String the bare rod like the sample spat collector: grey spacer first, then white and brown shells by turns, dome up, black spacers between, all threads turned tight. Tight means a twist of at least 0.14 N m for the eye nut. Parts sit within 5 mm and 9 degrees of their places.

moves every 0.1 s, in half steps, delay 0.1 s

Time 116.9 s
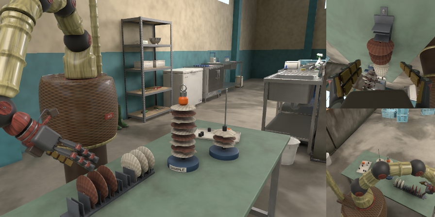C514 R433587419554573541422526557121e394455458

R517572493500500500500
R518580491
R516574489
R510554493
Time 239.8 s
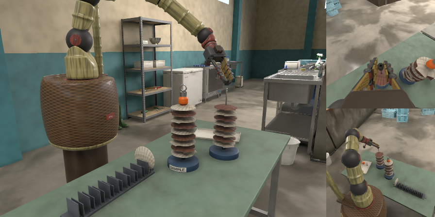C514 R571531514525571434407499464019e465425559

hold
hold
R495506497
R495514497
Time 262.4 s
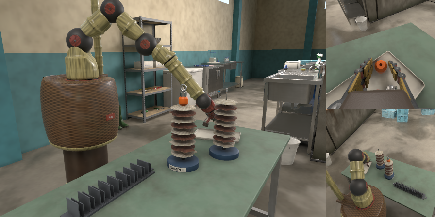C514 R595614579561570537552500415052e477492555

hold
hold
hold
hold
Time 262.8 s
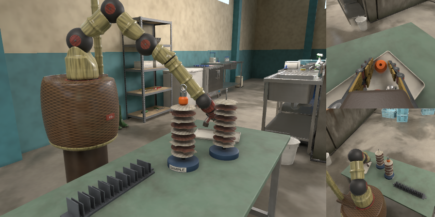C514 R595614579561571537552500415045e477492555

hold
hold
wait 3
R498494501
hold
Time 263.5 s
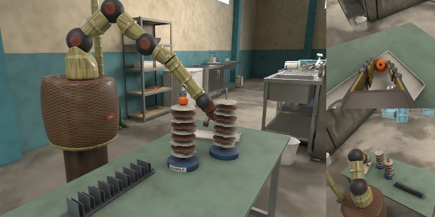C514 R595614579561571537552500415039e477492555

hold
R498496501
hold
R498492499
R496478499
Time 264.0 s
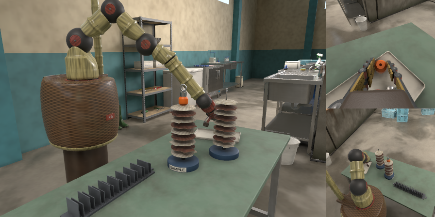C514 R595614579561571537552500415039e477492555

R498458499
R499426498500502500500
R504402493501504502500
R517386480504508505500
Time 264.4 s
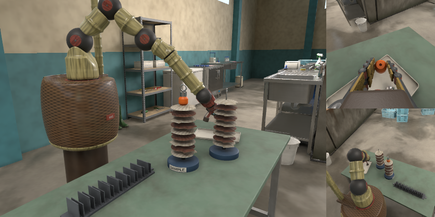C514 R595604579561570536551499414039e476486555

R528388467505514511500
R540394457506520513500
R546398451506522515500
R548398449506526515500
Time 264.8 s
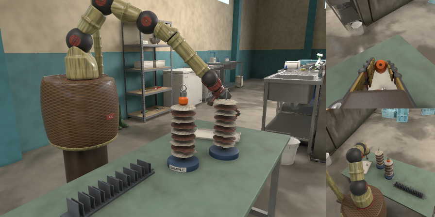C514 R602583572560573532541506409039e479466554

R545396447504528515500
R541398448502528514500
R541396447500530515500
R539398447498532515500
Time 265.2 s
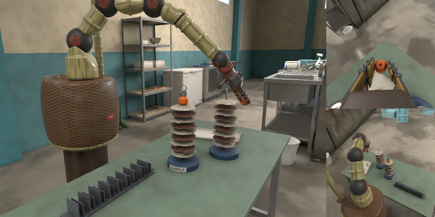C514 R612563562557579523522512403039e487447551

R538396445498532515500
R534398444496534516500
R531396441494536514500
R524396441491538511500
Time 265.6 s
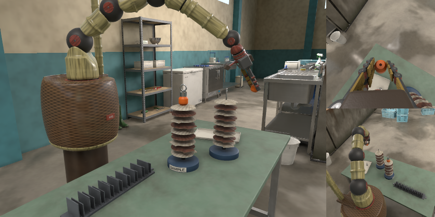C514 R620543551552585509498512401039e490435550

R518400441490540509500
R507408444490540507500
R493418448490540507500
R476430453489540505500
